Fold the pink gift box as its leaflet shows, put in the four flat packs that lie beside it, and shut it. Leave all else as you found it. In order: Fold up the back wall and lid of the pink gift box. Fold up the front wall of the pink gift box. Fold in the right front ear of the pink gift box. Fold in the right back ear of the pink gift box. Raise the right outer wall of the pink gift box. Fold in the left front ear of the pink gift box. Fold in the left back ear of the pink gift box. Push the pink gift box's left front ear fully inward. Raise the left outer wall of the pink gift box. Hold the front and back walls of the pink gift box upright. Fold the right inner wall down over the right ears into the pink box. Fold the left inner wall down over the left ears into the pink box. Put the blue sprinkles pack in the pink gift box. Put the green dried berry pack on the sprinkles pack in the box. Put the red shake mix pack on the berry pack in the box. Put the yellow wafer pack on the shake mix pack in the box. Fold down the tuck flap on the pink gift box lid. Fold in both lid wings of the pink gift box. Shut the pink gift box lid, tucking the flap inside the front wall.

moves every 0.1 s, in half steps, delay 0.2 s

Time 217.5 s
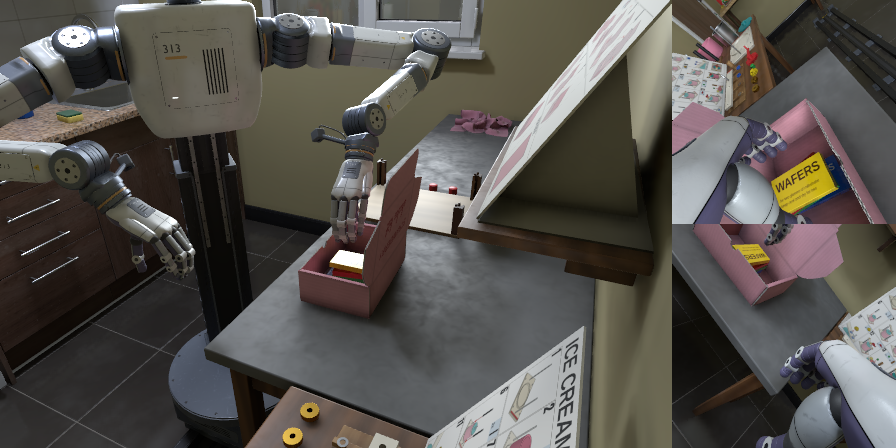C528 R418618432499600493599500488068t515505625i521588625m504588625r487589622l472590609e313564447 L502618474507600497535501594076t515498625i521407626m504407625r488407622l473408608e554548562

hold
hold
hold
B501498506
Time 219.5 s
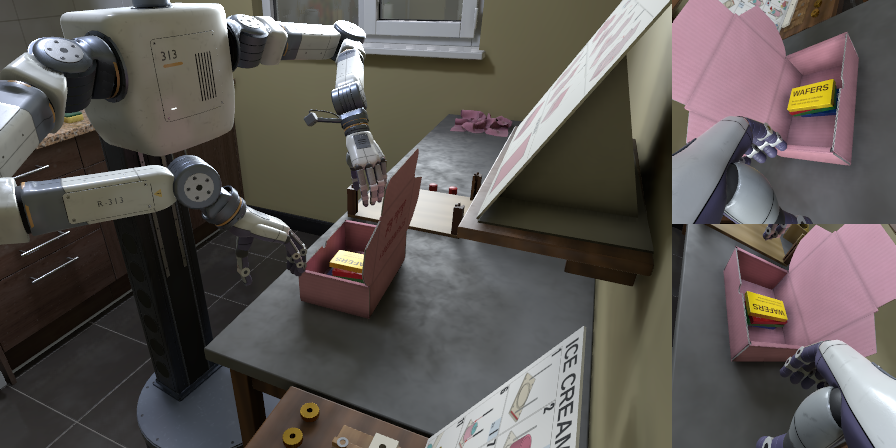C528 R470618428503600494586500551068t515505625i521588625m504588625r487589622l472590609e378564376 L511618512507600502470500595076t515498625i521407626m504407625r488407622l473408608e499548614

B501487535
B500491523
B500496511
hold
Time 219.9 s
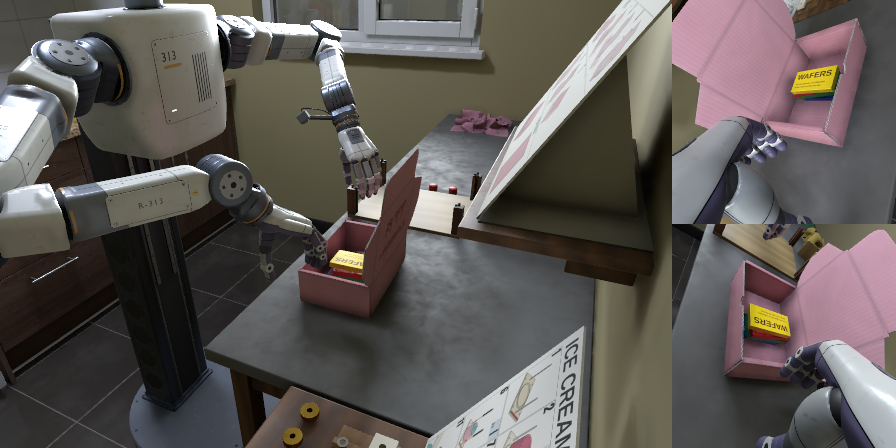C528 R477618431504600494580500560068t515505625i521588625m504588625r487589622l472590609e391564369 L508618519506600503460500592076t515498625i521407626m504407625r488407622l473408608e485548620

hold
hold
hold
hold
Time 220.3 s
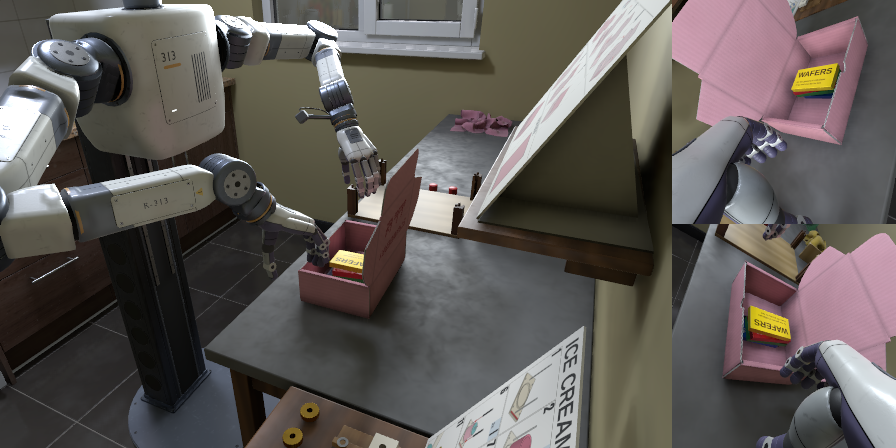C528 R477618432504600494580500561068t515505625i521588625m504588625r487589622l472590609e392564369 L508618520506600503459500591076t515498625i521407626m504407625r488407622l473408608e484548620

R516480524503512491500t500508500i500492500m500492500r500492500l501490501 L501498480494500499500t500496500i500503500m500505500r500504500l500502501
R533458548506526483500t500511500i500488500m500488500r500488500l501488501 L504496459488500498500
R545446560507532479500t500511500i500489500m500489500r500489500l500495500 L506496446485500496500i500503500m500504500r500504500
R547448554505532479500t500504500i500498500m500499500l500497500 L506498446483498494500t500498500i500503500
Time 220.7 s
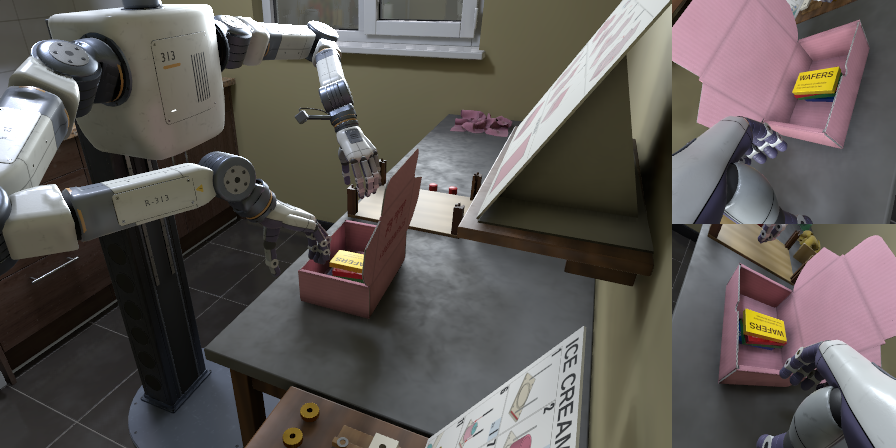C528 R480614436509599496584495554055t515511625i521581625m504582625r487582622l473581610e394566370 L508618516507600499459504591071t515496625i521410626m504411625r488410622l473410609e486549618

R548450547505532479500t501516497i500492499m500496499l500498500 L506498448483498494500t500495500i500502500m500502500
R549450541507534479500t500502500i500498500m500499500 L504498449483500494500t500499500m500501500
R552452537507534479500t501513498i500491499m500494500 L502498449481500495500t500494500i500502500m500502500
R553452532507534479500t500494501i500502501m500500501 L502500449481500495500t500502500i500501500m500499500
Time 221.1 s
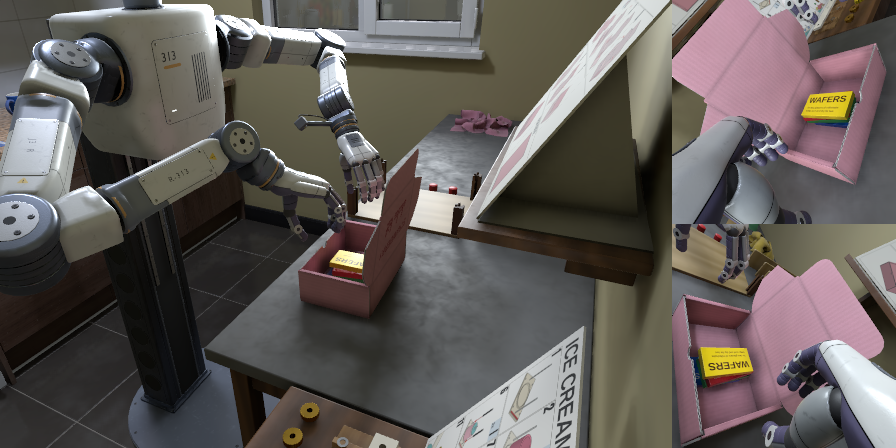C528 R490604446523597496592480533035t515524623i521573625m504576625r487576622l473578610e406574375 L509617505510599487459516590065t515492625i521412626m504413626r488412622l473410609e490555614

R553454528505532479500i500503500 L503502453481498495500t500502500m500499500
R554454524505532479500 L504506459483498494500
R554456520505532479500 L501512467485500496500
R553456518507532479500e564518549 L500516474487500496500
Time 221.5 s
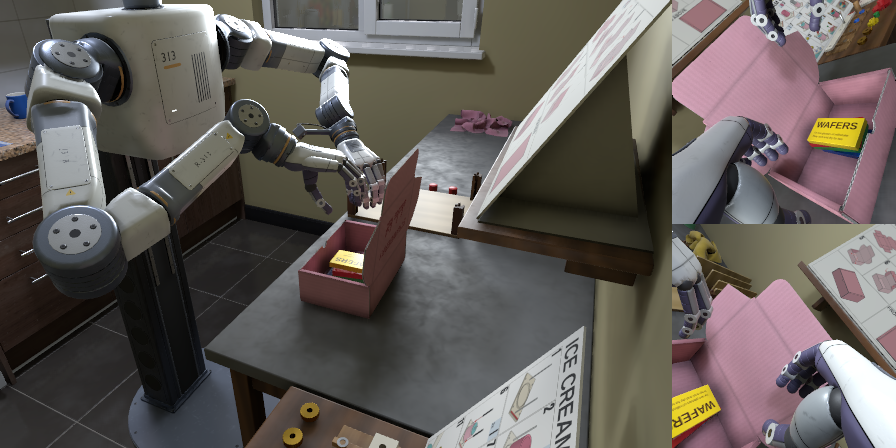C528 R500595451534594494594467513040t515520624i521574625m504575625r487576622l473578610e416580382 L510618496514596476459527587065t515493625i520413626m504413626r488412622l473410609e492560610

R556458512505532479500e560512548 L499522480488500498500
R559458505505534479500e558508550 L499524482490500498500
R562460499505534479500e554506548 L500516490
R562464497505530479500e547502543
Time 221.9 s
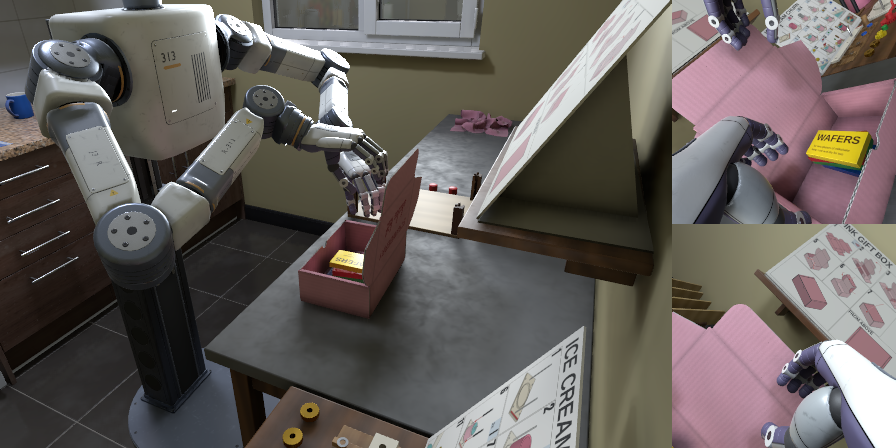C528 R514585454546588488587452487042t515518624i521575625m504576626r487576622l473578610e431585395 L510622490516593467460536584066t515493625i520413626m504412626r488412622l473410609e491568607

R542476496502518486500
R516488498501508494500
hold
hold
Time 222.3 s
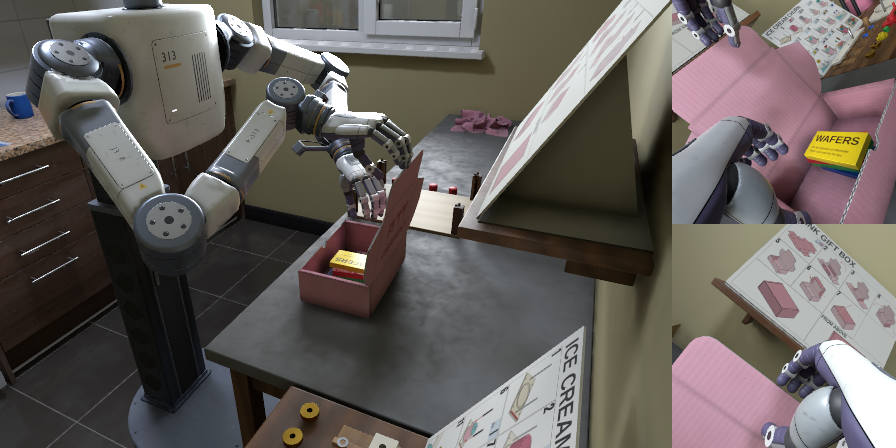C528 R523580453553583483579445474042t515518624i521575625m504576626r487576622l473578610e438585401 L510622489516593467460537584066t515493625i520413626m504412626r488412622l473410609e491569607

R500502500
L502500500
hold
R500502500
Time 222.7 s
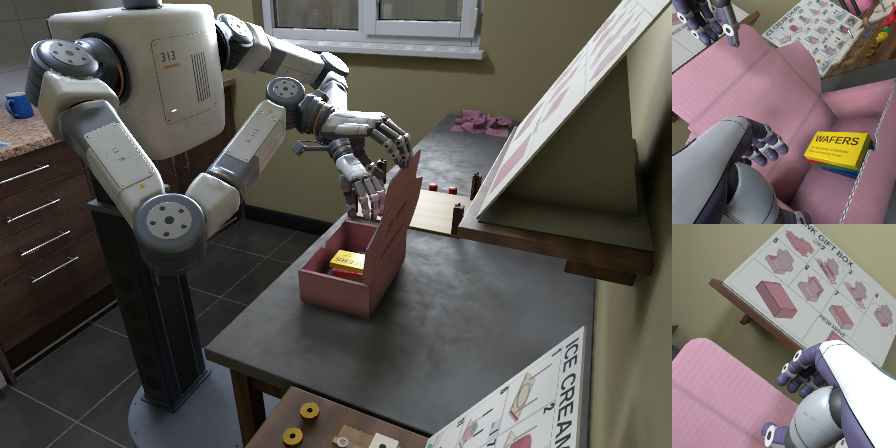C528 R523580453553583483579445474042t515518624i521575625m504576626r487576622l473578610e438585401 L510622489516593467460537584066t515493625i520413626m504412626r488412622l473410609e491569607

hold
hold
hold
R519520493500500502500 L500508500
R536542486 L500516500
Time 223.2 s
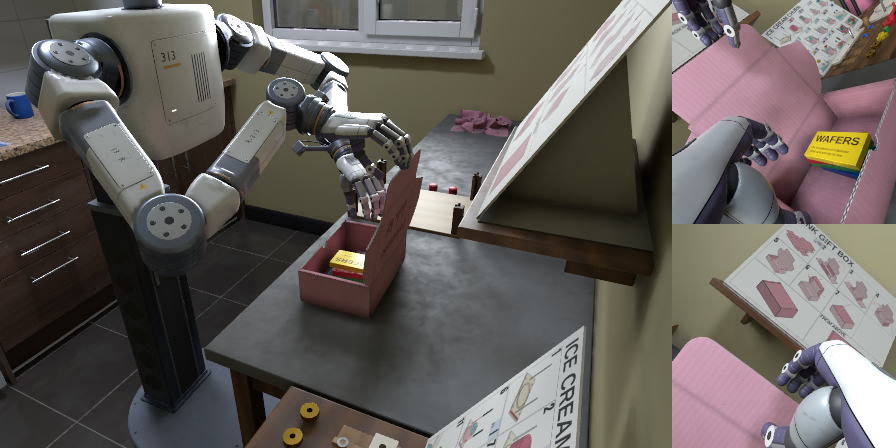C528 R523580453553583483579445474042t515518624i521575625m504576626r487576622l473578610e438585401 L510622489516593467460537584066t515493625i520413626m504412626r488412622l473410609e491569607

R530562487500500502500 L500520500
R511564494500500498500 L500518500
R496542501496500486500 L500514502
R490518503492500473500e472520492
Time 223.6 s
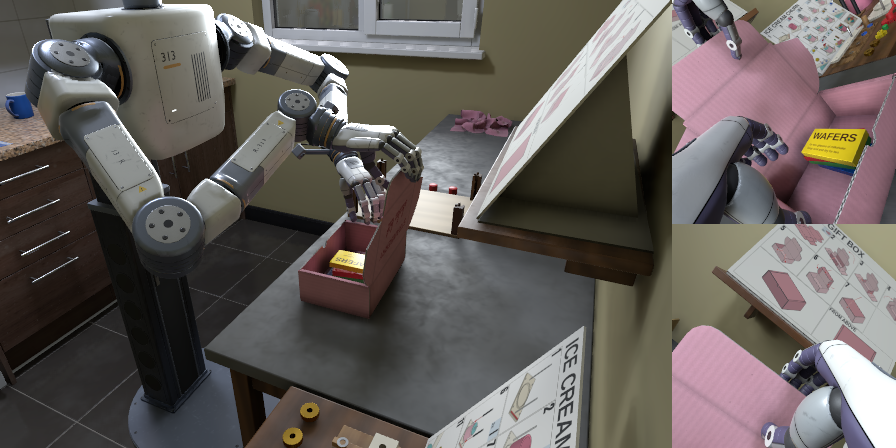C528 R528589451552584483580446474042t515518624i521575625m504576626r487576622l473578610e435588401 L510625489516593466460537584066t515493625i520413626m504412626r488412622l473410609e491570607

R486500504489500467500
R486500504489500465500 Lt501503500
R484500504489500465500 Lt501504500
R483502507488500463500t499501500
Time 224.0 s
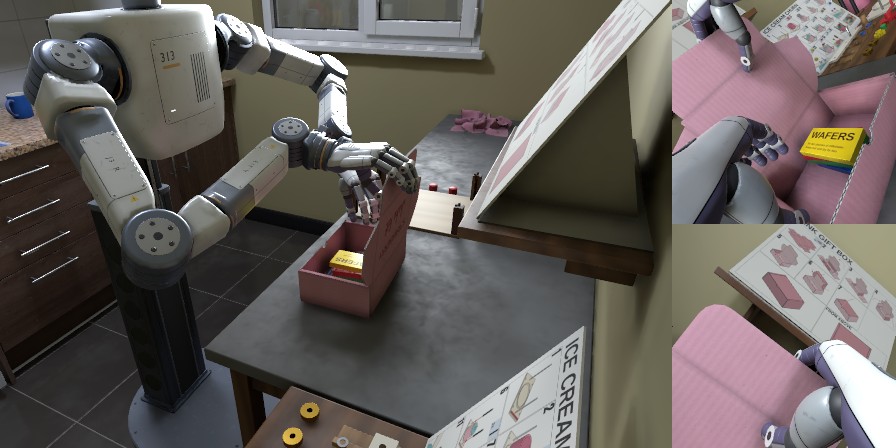C528 R526592452566572478569431477043t515518624i521575625m504576626r487576622l473578610e429593400 L510625489516593467460537584064t514491624i520413626m504412626r488412622l473410609e491570606

R485502506488500463500t499502500
R486502504489500465500e478514501 Lt501505500
R486504504489500465500l499499499e482510501
R486506502488502463500t500504500e484512504 Lt501506500
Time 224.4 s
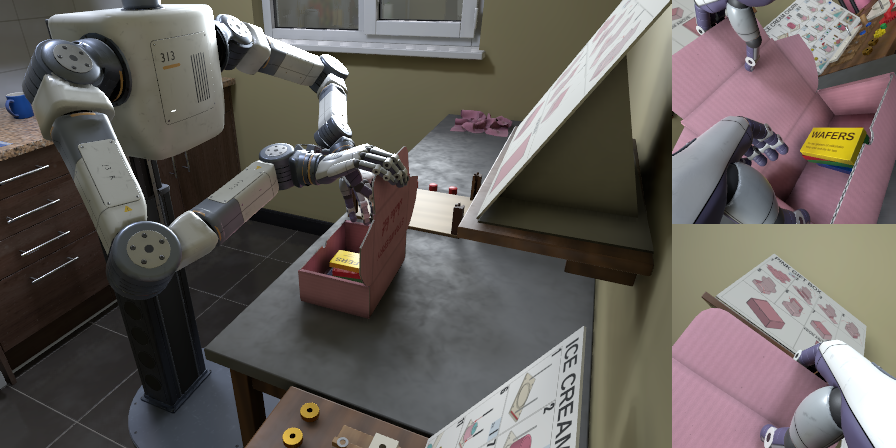C528 R522591453581552473550415484044t515516625i521575625m504576626r487576622l473579609e424597401 L510625489516593467460536584064t515491624i520413626m504412626r488412622l473410609e491570606

R486506502488502463500l500499500e487514508
R486506502488502463500t500508499i500498500m500498499r500494500l500497501e491512509
R488508502488500461500t501512498i500496500m500497499e496510511 Lt501507500
R488508502490500463500t501513498l500498500e502510512
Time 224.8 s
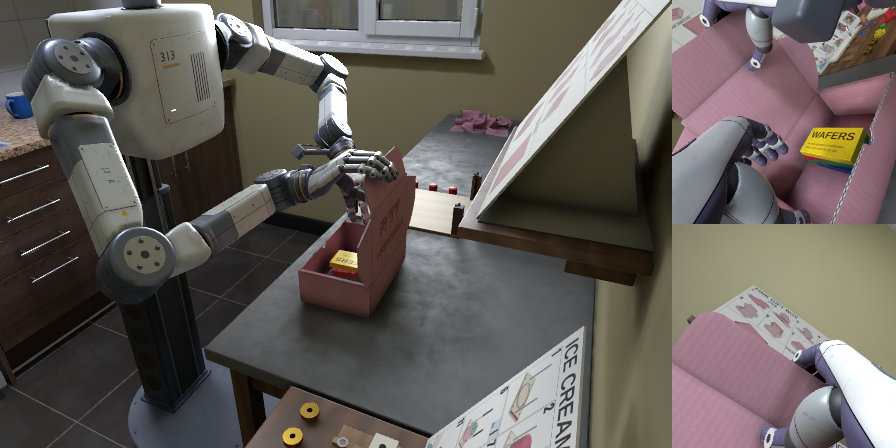C528 R519590454591530470528404491046t515514625i521575625m504576626r487576622l472580609e421599402 L510625489516593467460537584064t515492624i520413626m504412626r488412622l473410609e491570606

R496506501494500475500i500497500m500498500r500498500
Rt500506499m500498500r500498500 Lt502508500
R505500495499502496500t500503500r500498500
Rt500501500i500499500r500498500l499498501
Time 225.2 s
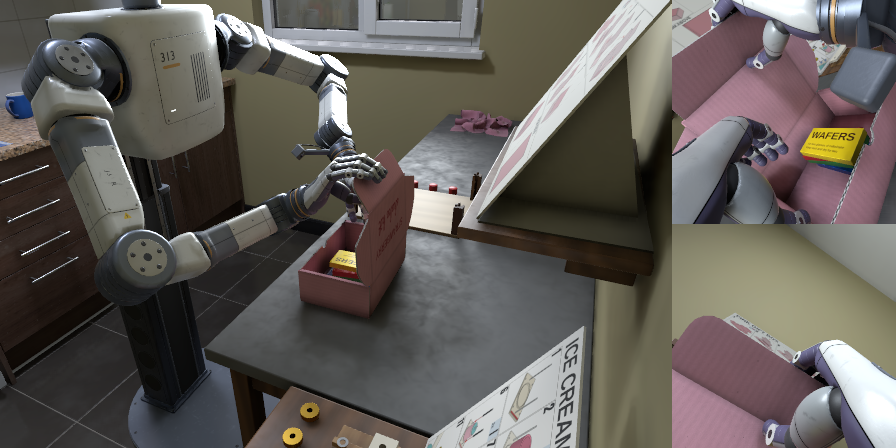C528 R517591455595510470509400497035t515522624i521572625m504572625r488570622l473579609e421600403 L510625489516593467460537584064t515492624i520413626m504412626r488412622l473410609e491570606

L502514500498498500500t502508499
Rr500499500
Rt499500500l500499500 Lt502508499
Rt499497501i500503501m500503501r500503501l500502500 Lt502509500
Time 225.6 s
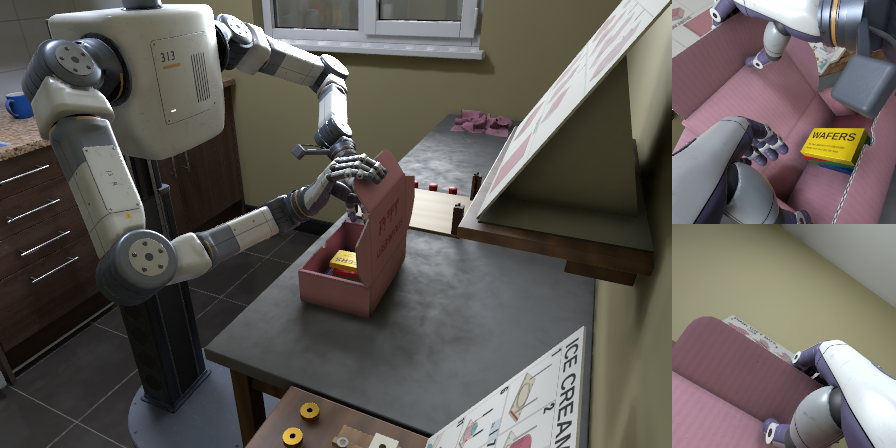C528 R517590455595509469509400498035t516522624i521572625m504571625r488568622l472579609e421600403 L510625489516593467460537584065t515493624i520413626m504412626r488412622l473410609e491570606

Rt499486502i500515502m500516502r500514502l499509499
Rt499473501i500526501m500527502r500533501l497520496
Rt500474500i500527498m500529500r500527500l497519494
Rt501480497i500517496l501514494
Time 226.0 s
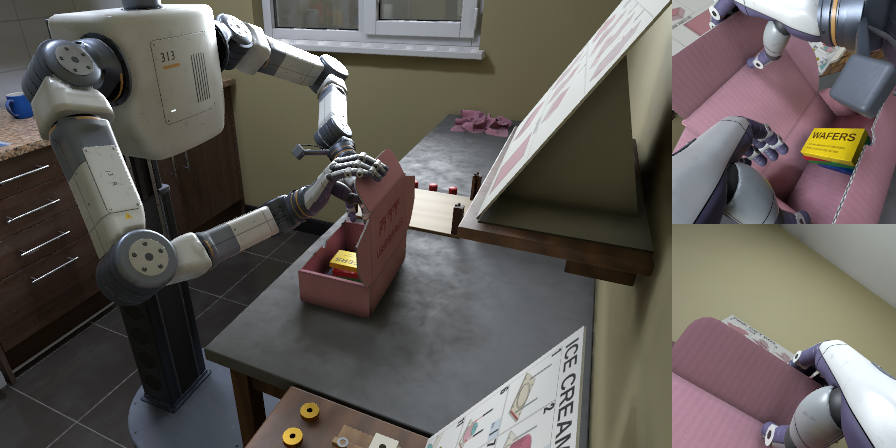C528 R517590455595509469509400497064t515509626i521589628m504587627r487584624l471591608e421600403 L510625489516593467460537584065t514493624i520413626m504412626r488412622l473410609e491570606

Rt501484495i500511496m500509498r500511498
Rt500492498i500504499
Rt499498499i500502499
Rt499502501
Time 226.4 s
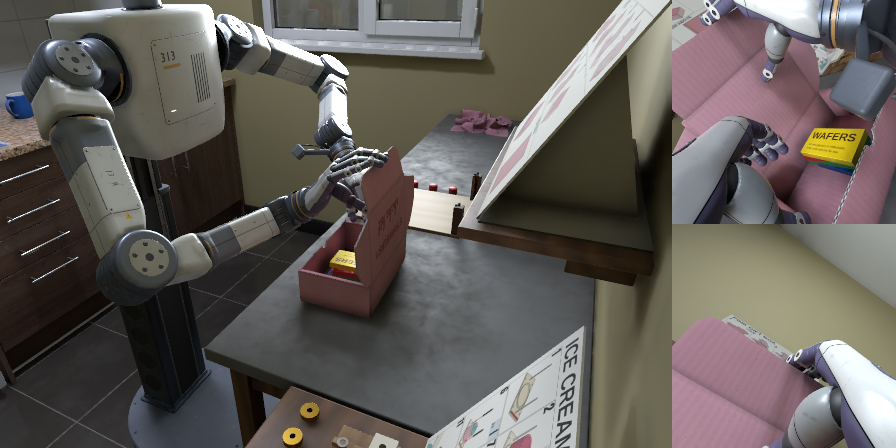C528 R517591455595509469508400497096t516486622i521606624m504606625r487605622l472604602e421600403 L510625489516593467460537584066t515493624i520413626m504412626r488412622l473410609e491570606

Rt500502501 Lt503509500
hold
hold
R497510505500506500500 Lt503509499
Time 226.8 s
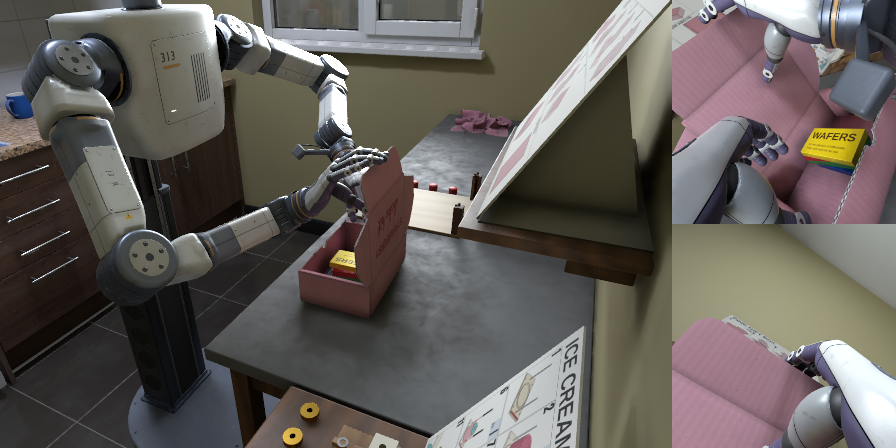C528 R517591455595509469508400497096t515487623i521606624m504606625r487607622l472605602e421600403 L510625489516593467460537584066t515493625i520413626m504412626r488412622l473410609e491570606

R491520509500510500500
R478524515500508498500
R468526517499504496500
R460534518i500496502
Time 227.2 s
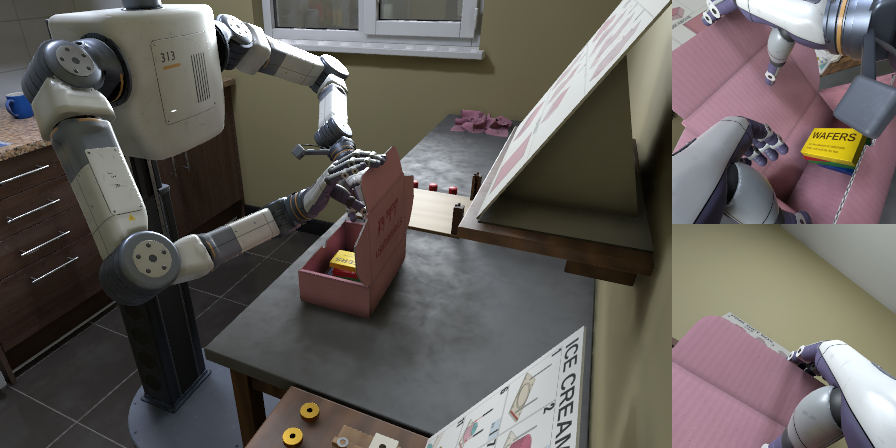C528 R515593456593508464507400497096t515488623i521607623m504606625r487607622l472605602e421603406 L510625489516593467460537584066t515493624i520413626m504412626r488412622l473410609e491570606

R460546518498500498500
R470552515498500498500i500493503
R481558509i500490504
R492562503i500488505e494510515
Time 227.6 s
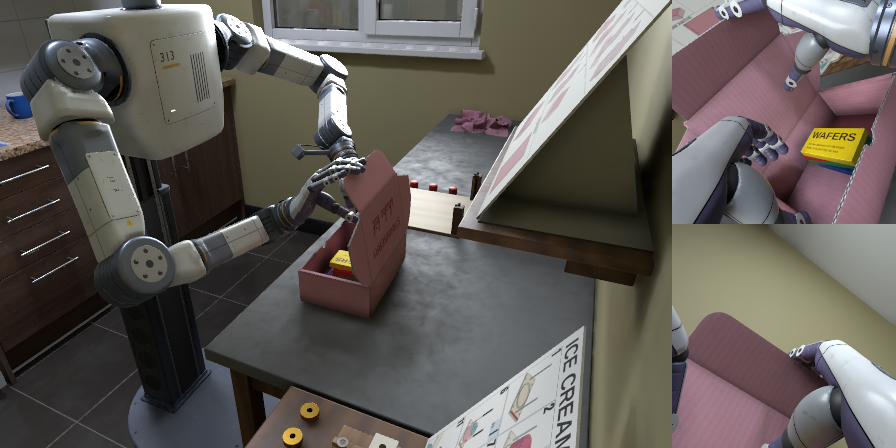C528 R506599460593504464504400498096t515488623i521613621m504606625r487608621l472605602e417606409 L510625489516593467460537584065t515493624i520413626m504412626r488412622l473410609e491570606

R496562503i500487505r500498500
R504556499501500504500i500488504r500499500
R510550497501500508500i500490503 Lt503508500
R509538495504500512500
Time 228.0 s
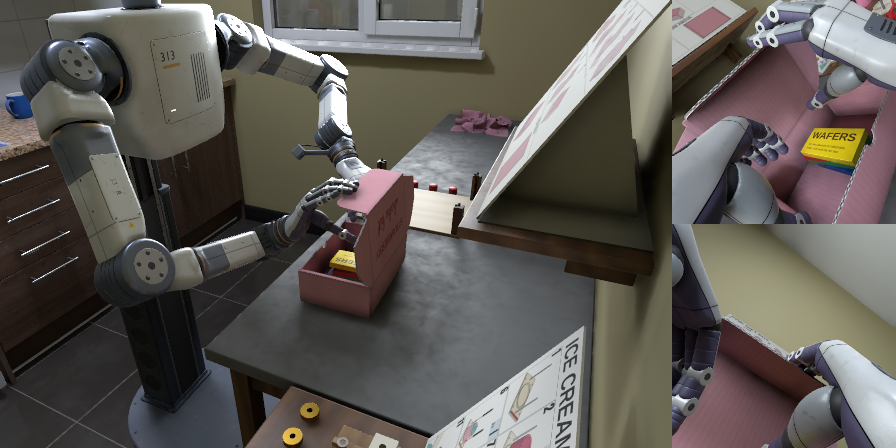C528 R505610461593504464504400498096t515488623i521605624m504606625r487606621l472605602e415609412 L510625489516593467460537584066t515493624i520413626m504412626r488412622l473410609e491570606

R507528495504500514500
R509520493507500519500i501495502 Lt503508499
R515518492508500523500
R519516491510500527500i500495501
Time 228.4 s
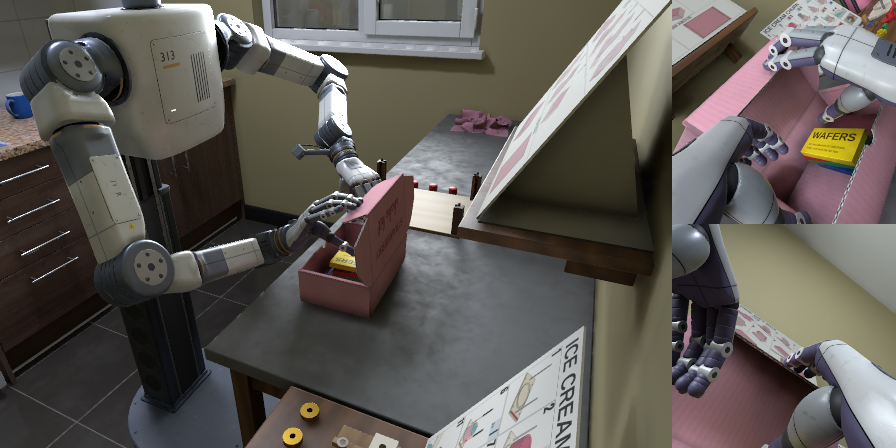C528 R506616460593513464512401495096t515488623i521604625m504607625r487606621l472605602e414609413 L510625489516593467460537584065t515493624i520413626m504412626r488412622l473410609e491570606

R517514491510500527500i500495501 Lt503507500
R511510494507500519500i500496501
R506506497503500510500i500494502m501498501 Lt503506500
Rm501497501 Lt504506500
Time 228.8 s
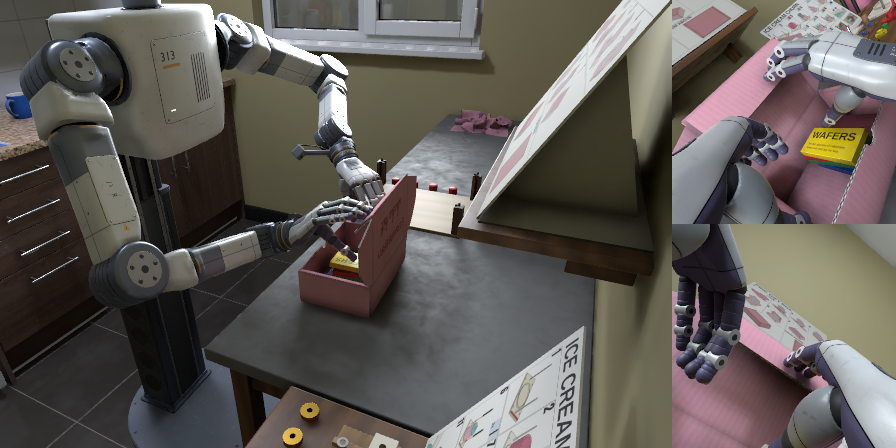C528 R508619459589529466527404489096t515488623i522604625m504608625r487606621l472605602e413609411 L510625489516593467460537584065t515493624i520413626m504412626r488412622l473410609e491570606

Ri499495501 Lt504505500
Ri499497501
R500504498t500503501i499495502m500494501r500496500l500497502
R470500504501498506500t500511501i500485501m500486500r500488500l500491505e486498486 Lt503505500
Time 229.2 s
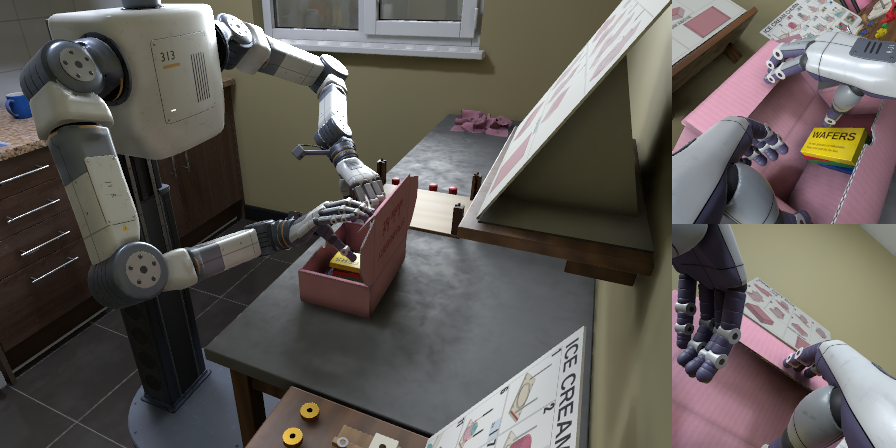C528 R508619459589530466528405489096t515488623i521603625m504608625r487606621l472605602e413609411 L510625489516593467460537584065t515493624i520413626m504412626r488412622l473410609e491570606

R431492512501494510500t500511501i500488500m500487500r500488500e464498473 L500510502
R406482508502492514500t500513500i500491499m500489499r500488500l500490504e443492458 L504484516491494493500t503504500
R402470493504490514500t500502500i500503499m500499500r500495500l500495502e435482445 L512450537482486487500
R424458463504488516500t500516500i500494500m500495500r500495500l500495502e438460424 L526426551475480484500t500501501
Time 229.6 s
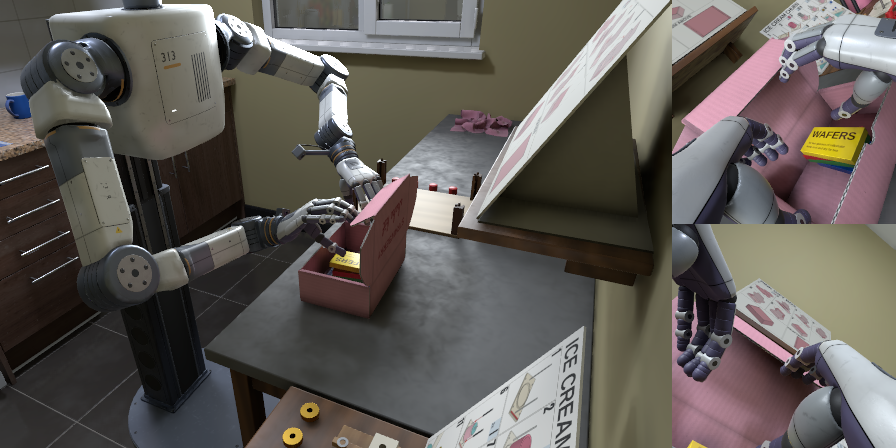C528 R497618461588535469534406489076t515500624i521590625m504594625r487593622l472595607e406609407 L511624490517592466459538583067t517495624i520413626m504412626r488412622l473410609e490570608

R449450433504488516500t500502500i500499500m500499500e444436407 L541424555475480484500t498498501
R472448407502488514500t500515500i500491501m500495500e446416399 L556432548475480484500t497498501
R487452399502488514500t500497500i501500500m499496500e445404405 L566442538475480482500t498498500e470480529
R505458398504490514500i500501500e451400416 L577452525475480482500
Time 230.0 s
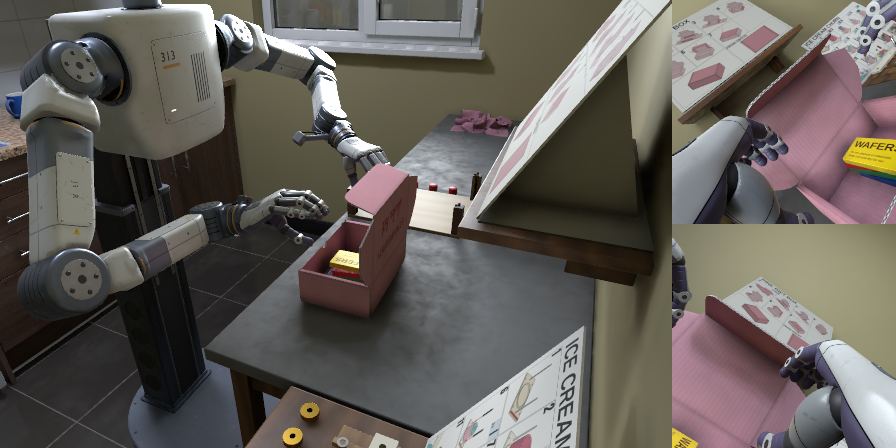C528 R485609450586545477544411490064t515509625i521587626m505591625r488588622l472590609e394597389 L519609500533583455454556569067t516495625i520413626m504412626r488412622l473410609e480564619

R524464401504490514500m500499500e459400431 L583456512475480484500
R546472406502490514500i500501500e474410447 L586470495478482485500
R566476413502490512500e490426461 L584482479484484488500
R580484427504490512500e513448476 L577492464489488492500
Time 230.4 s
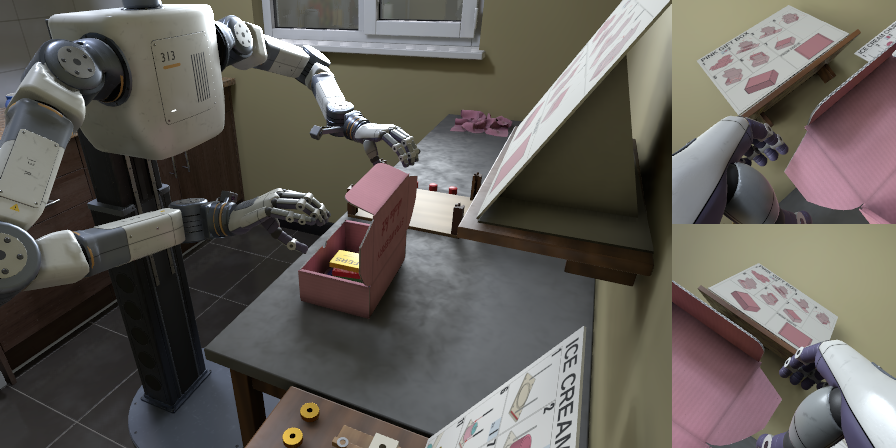C528 R488601430583554485554416492066t515507625i521588626m504587625r488588622l472590609e386577375 L535600503548570447453572552066t515494624i520413626m504412626r488412622l473410609e478568619

R589490444504490514500 L570496455493492493500
R593492460502490514500 L545498465
R591494470502492512500 L520498483
R562496483501494506500
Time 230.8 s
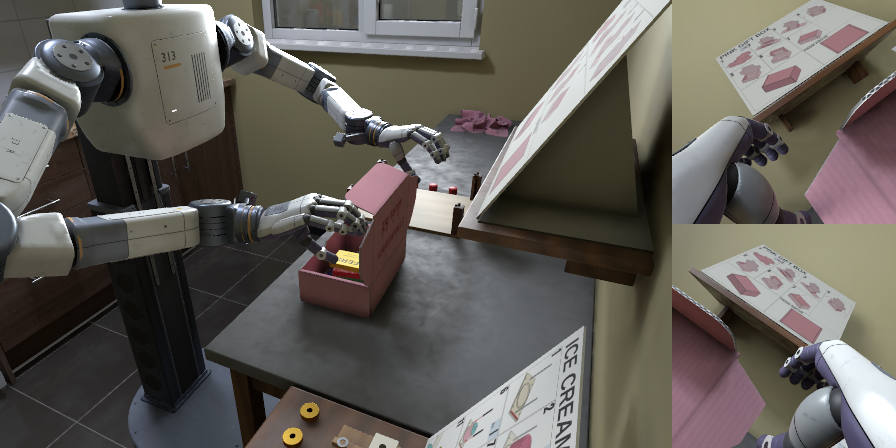C528 R506599418578562492562421494066t515507625i521587626m504588625r488588622l472590609e391569371 L549599495554565446454576545066t515494624i520413626m504412626r488412622l473410609e483577609

R527498494500498502500
hold
hold
hold
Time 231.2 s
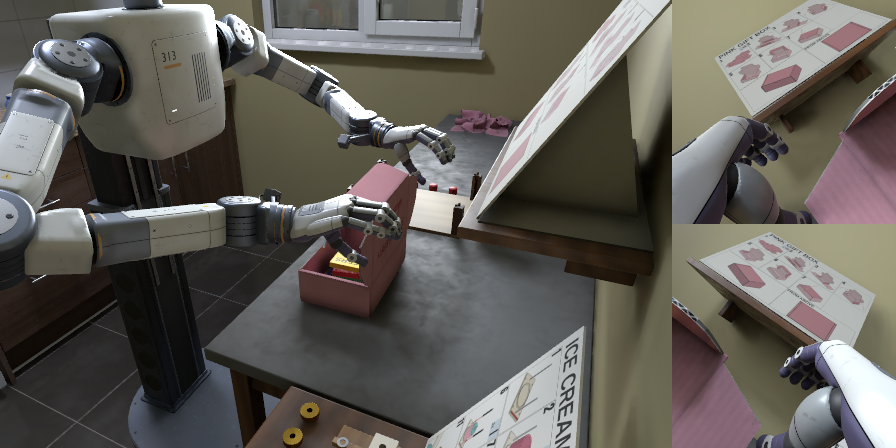C528 R514599416576564494564423495066t515507625i521587626m504588625r488588622l472590609e395569371 L549598495554564446454576545066t515494624i520413626m504412626r488412622l473410609e483578609

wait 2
R498500502 L500502502
hold
L500502502
hold
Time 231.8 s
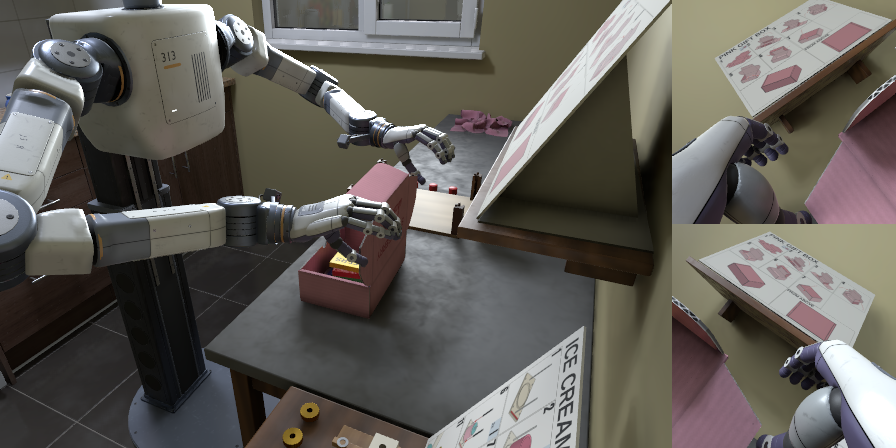C528 R513599416577564494564423495066t515507625i521587626m504588625r488588622l472590609e395569371 L549599495555564446454577545066t515494624i520413626m504412626r488412622l473410609e483578609

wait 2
R503504508 L495502493500498500500
R505508517e514502502 L488506488
R493510521 L480510491
R483510521 L474512500
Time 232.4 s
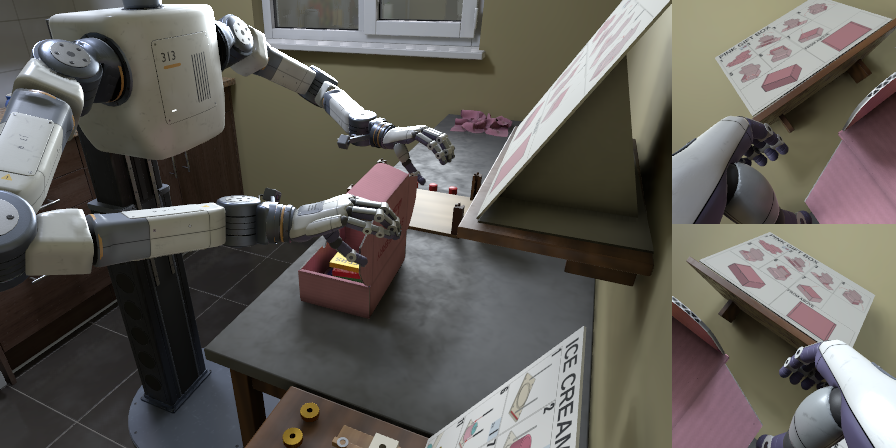C528 R514599417577564494564423495066t515507625i521587626m504588625r488588622l472590609e397570372 L549599494555564447454577545066t515494624i520413626m504412626r488412622l473410609e483579608

R475514522502498500500 L468514505498502500500
R475516524504496499500 L464514501498504502500
R478516528504492501500 L465514497499508504500
R483512533507488505500t505499500 L462512492499512508500t505501501
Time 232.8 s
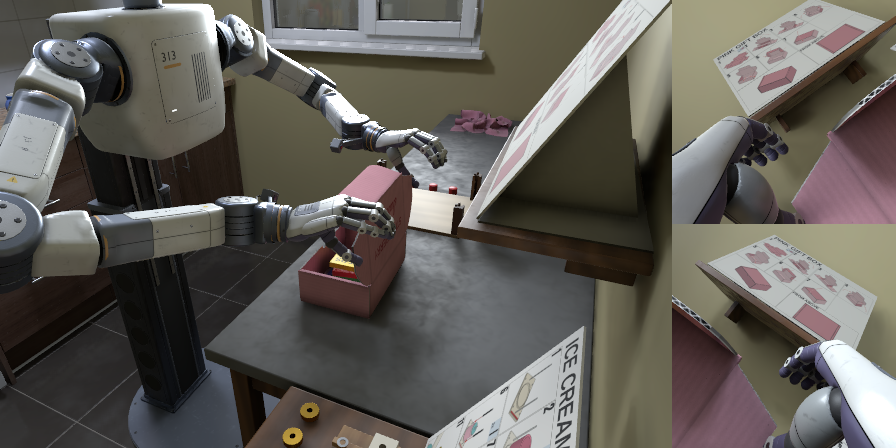C528 R510601421577564495564423495065t512507624i521587626m504588625r488588622l472590609e395571372 L543601494555564446454577545065t512493624i520413626m504412626r488412622l473410609e480580610

R487510545512480510500t508499500 L459512480500520514500t508501501
R490508556515474516500t511501500 L453510469501526522500t511499501
R497508563515468520500t515503501 L451508459502532524500t515497502
R503508558515466518500t511503501 L458510460504534524500t512496501
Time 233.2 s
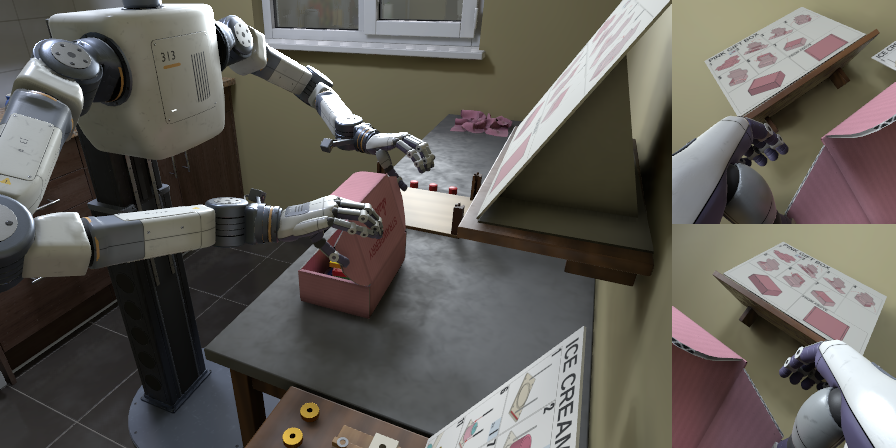C528 R506603428573568506568427499069t508503623i521587626m504588625r488588622l472590609e394570371 L536603493544568442454573551069t507497624i520413626m504412626r488412622l473410609e481576612

R500512553515464516500t507503501 L462512465503536520500
R493516546512462510500 L462514475500538516500t505497500
R483520537509458505500t503503500 L462520490498540512500
R476526526507458503500 L464526499497542507500t502498500
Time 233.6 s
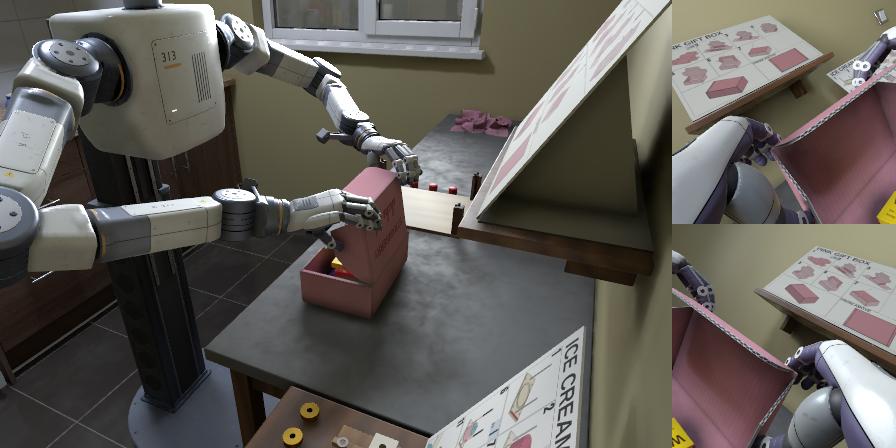C528 R505606440560575529576435510067t518506624i521587626m504588625r488588622l472590609e397568371 L526606485519575436458565563067t519494625i520413626m504412626r488412622l473410609e487570610

R473534520503458504500t501502500 L466534505499542504500t501498500
R474542518501460504500 L469540507503542504500t500498500
R478548513499464508500t500501500 L477546506509536503500t499499500
R483546509496472511500t499500500e509516509 L483546507510528502500
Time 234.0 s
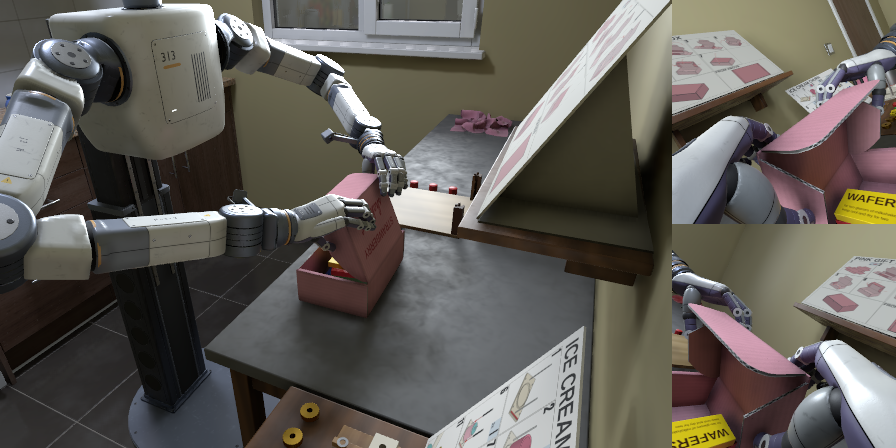C528 R500612446547575547571437530065t519507624i521587626m504588625r488588622l472590609e394574373 L518612485496575433475564573065t519493625i520413626m504412626r488412622l473410609e489570608

R490530503495484507500e509508505 L491532505509516503500t499499500
Rt498500500e502504502 Lt498499499
L498502500t498500499
Rt498500500
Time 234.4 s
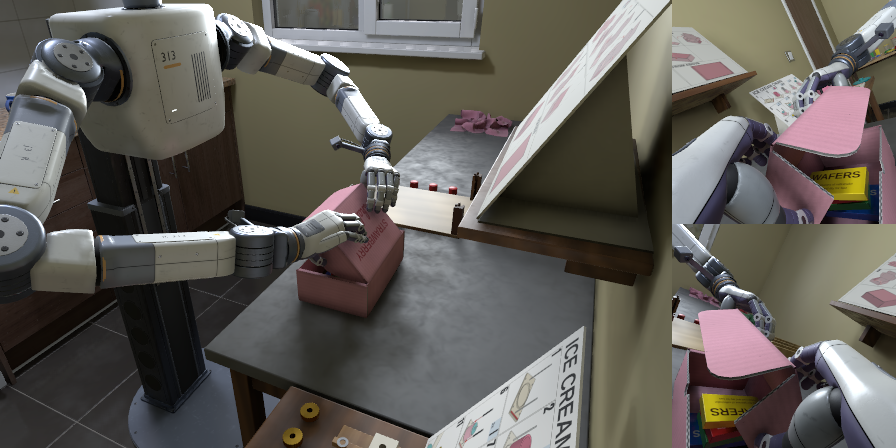C528 R497619448535578552569441542066t518507624i521588626m504588625r488588622l472590609e395576374 L515619487485578439486559579065t518493625i520413626m504412626r488412622l473410609e492569606

Lt499499500i501500500
hold
Rt499501500i499499499 Lt499498500i501500499
L500500498
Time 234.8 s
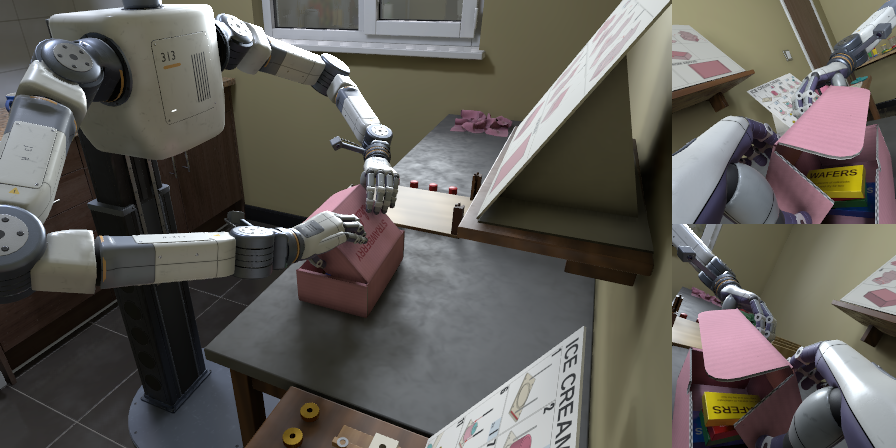C528 R497619448535578552569441543067t516506624i521588626m504588625r488588622l472590609e395576374 L514619487484578440486559580067t516494624i521413626m504412626r488412622l473410609e492569606

hold
Rt499502500 Lt499498501
Rt499502501i501500501 L500500498
hold
Li500500501
Rt500499500r500499500l500499500
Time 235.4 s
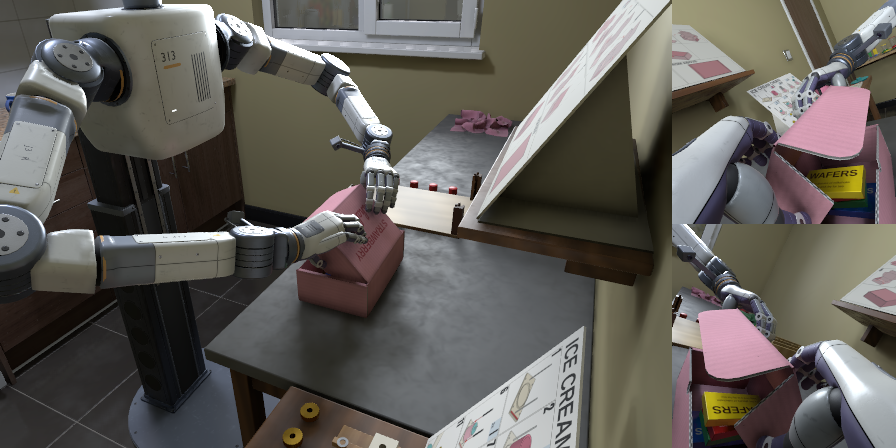C528 R497619448535578552569441543067t515506625i521588625m504588625r488588622l472590609e395576374 L514619487484578440486559580067t515494625i521413625m504412626r488412622l473410609e492569606

R498496500499504504500t500504500i500497500m500499500r500494500l500494500
R494490503495510509500t501506500i500496500m500498500l500495500
R492484501492512511500 Lt500498500m500501500r500505500l500505500
R490480501492514511500t502506500 Lt501494500i499503500m500502500
